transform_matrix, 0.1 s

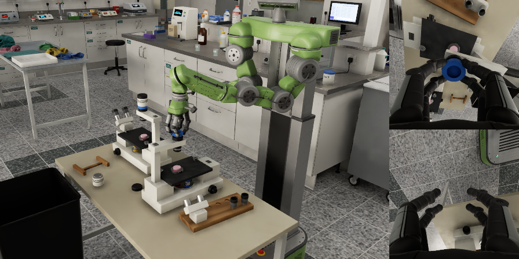R 178 -571 161, 0 0 -100, 20 98 0, 50, tips 19 -33 147, 18 33 146, -18 33 146, -18 -33 146. L 600 -31 328, 4 -2 -100, 97 26 4, 25, tips 19 20 146, 18 -21 146, -18 -21 146, -18 20 145. Base. Camera 1476 1178 976, -58 -72 -39, -78 62 2
right matrix: -0.980 0.197 0.001 0.178 0.197 0.980 0.000 -0.571 -0.001 0.000 -1.000 0.161; gripper: 0.050; thumb: 0.019 -0.033 0.147; index: 0.018 0.033 0.146; middle: -0.018 0.033 0.146; ring: -0.018 -0.033 0.146
left matrix: -0.256 0.966 0.044 0.600 0.966 0.257 -0.016 -0.031 -0.026 0.039 -0.999 0.328; gripper: 0.025; thumb: 0.019 0.020 0.146; index: 0.018 -0.021 0.146; middle: -0.018 -0.021 0.146; ring: -0.018 0.020 0.145
base: 0.000 0.000 0.000

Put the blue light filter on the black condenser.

right matrix: -0.980 0.197 0.001 0.178 0.197 0.980 0.000 -0.572 -0.001 0.000 -1.000 0.161
left matrix: -0.256 0.966 0.037 0.600 0.967 0.256 -0.008 -0.031 -0.017 0.034 -0.999 0.325; gripper: 0.010; thumb: 0.017 0.000 0.137; index: 0.021 0.009 0.132; middle: -0.015 0.009 0.133; ring: -0.015 -0.008 0.134
